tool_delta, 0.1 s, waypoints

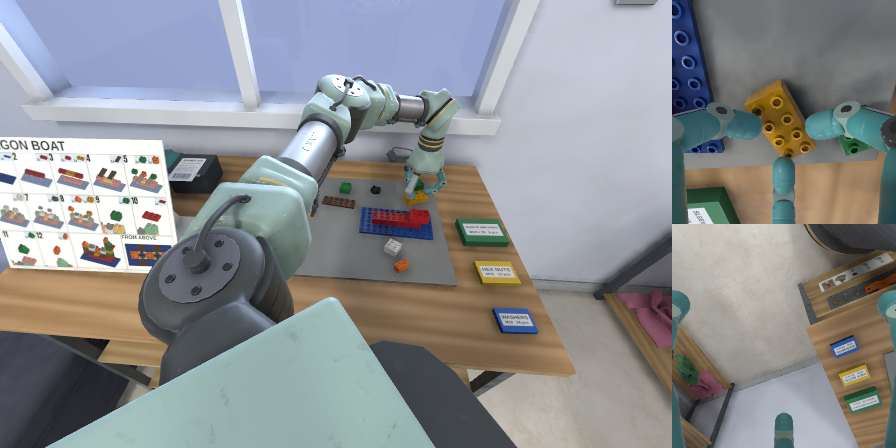R 422 228 -9, 0 100 0, -51 0 86, 142, tips 0 -82 147, 71 41 147, -71 41 147. L 233 504 611, 0 100 0, -37 0 93, 36, tips 0 26 133, 22 -13 133, -22 -13 133. Base. Head 59 46. Camera 542, 0 72 69, 100 0 0

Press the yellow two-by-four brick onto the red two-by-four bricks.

R501499500500500500500 L500500508500500501499t500500499i500500500m500500500 B500500500 E499500
